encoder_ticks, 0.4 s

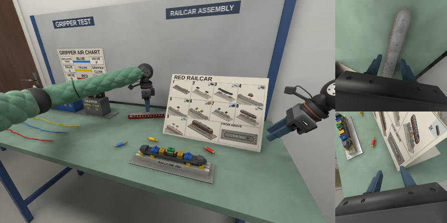R joints 85 65 -87 110 -66 61 -46, 737 -266 106, 7 62 -78, 99 -11 0, 48. L joints 73 48 -68 91 79 -100 160, 855 333 64, 0 0 -100, 87 50 0, 50. Torso joints 630. Base. Camera 156 -158 405, 81 42 -40, 45 -89 -3
3017,2789,1063,3297,1298,2739,1522,48,2882,2596,1278,3088,2943,915,3866,50,630,0,0,2048

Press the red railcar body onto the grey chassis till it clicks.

2996,2731,1077,3142,1326,2764,1442,48,2883,2596,1278,3088,2943,915,3866,50,629,0,0,2048
